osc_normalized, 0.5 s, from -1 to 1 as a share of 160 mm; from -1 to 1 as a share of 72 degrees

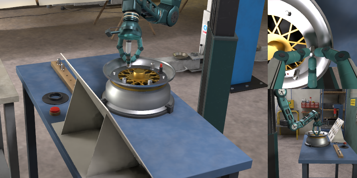R 300 348 140, 0 0 -100, -6 -100 0, 12, tips 0 -14 151, 12 7 150, -13 7 150. Base. Camera 264 2001 813, 1 -90 -44, -100 -3 4

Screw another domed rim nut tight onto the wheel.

[0.002, 0.004, -0.059, -0.001, -0.003, 0.648, 0.81, 0.000, -0.002, 0.005, 0.002, 0.002, 0.016, 0.001, 0.003, 0.012, 0.000, 0.000, 0.000]
